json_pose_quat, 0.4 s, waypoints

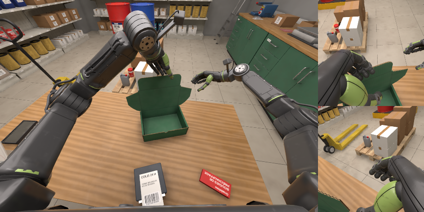R 641 -237 999, -13 71 -70, 99 17 -2, 72, tips 15 3 124, 21 90 125, 4 90 125, -12 91 121, -28 93 108. L 517 -54 1157, -1 -48 -88, -98 -16 10, 39, tips 15 -21 124, 21 -75 125, 4 -76 125, -12 -76 122, -28 -78 109. Base. Head -1 48. Camera 103 -3 1413, 67 -1 -74, -2 -100 0
{"right": {"position": [0.641, -0.237, 0.999], "rotation": [0.303, -0.597, -0.702, -0.245], "gripper": 0.072, "thumb": [0.015, 0.003, 0.124], "index": [0.021, 0.090, 0.125], "middle": [0.004, 0.090, 0.125], "ring": [-0.012, 0.091, 0.121], "little": [-0.028, 0.093, 0.108]}, "left": {"position": [0.517, -0.054, 1.157], "rotation": [0.196, 0.747, -0.616, 0.153], "gripper": 0.039, "thumb": [0.015, -0.021, 0.124], "index": [0.021, -0.075, 0.125], "middle": [0.004, -0.076, 0.125], "ring": [-0.012, -0.076, 0.122], "little": [-0.028, -0.078, 0.109]}, "base": [0.000, 0.000, 0.000], "head": [-0.017, 0.837]}

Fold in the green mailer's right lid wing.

{"right": {"position": [0.641, -0.236, 0.998]}, "left": {"position": [0.572, -0.033, 1.140], "rotation": [0.198, 0.747, -0.616, 0.155], "gripper": 0.042, "thumb": [0.015, -0.018, 0.124]}}
